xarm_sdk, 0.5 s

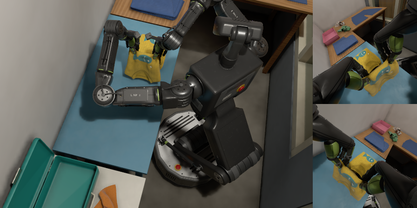R 319 149 1000, 1 31 -95, 80 -57 -18, 2, tips 15 35 126, 21 52 126, 5 52 126, -12 48 122, -28 49 109. L 393 213 998, -29 2 -96, -44 88 15, 1, tips 17 -37 125, 21 -54 127, 5 -53 126, -13 -48 122, -28 -49 109. Base. Camera -374 745 2234, 34 -32 -89, -58 -81 7
right.set_servo_cartesian([319.1, 148.6, 999.9, -169.3, -14.8, 51.6])
right.set_gripper_position(19)
right.move_thumb(15.4, 34.9, 125.5)
right.move_index(21.0, 51.8, 126.1)
right.move_middle(5.2, 52.4, 126.2)
right.move_ring(-12.4, 47.6, 122.3)
right.move_little(-27.8, 48.7, 109.4)
left.set_servo_cartesian([393.5, 212.9, 998.2, 170.9, -14.5, -151.2])
left.set_gripper_position(10)
left.move_thumb(16.6, -37.4, 124.9)
left.move_index(21.3, -53.9, 126.6)
left.move_middle(4.7, -53.2, 126.4)
left.move_ring(-12.5, -48.4, 122.5)
left.move_little(-28.0, -49.3, 109.1)
base.move(0.0, 0.0, 0.0)

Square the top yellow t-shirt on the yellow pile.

right.set_servo_cartesian([318.5, 150.2, 980.7, -169.4, -14.8, 51.6])
right.set_gripper_position(0)
right.move_thumb(20.0, 73.5, 107.0)
right.move_index(18.8, 29.4, 116.0)
right.move_middle(5.0, 41.2, 119.9)
right.move_ring(-12.3, 46.7, 121.9)
right.move_little(-27.7, 48.6, 109.4)
left.set_servo_cartesian([393.0, 214.0, 979.1, 170.9, -14.6, -151.2])
left.set_gripper_position(0)
left.move_thumb(20.0, -73.5, 106.7)
left.move_index(18.6, -31.7, 116.1)
left.move_middle(4.5, -41.9, 120.6)
left.move_ring(-12.3, -47.2, 121.9)
left.move_little(-27.9, -49.2, 109.1)
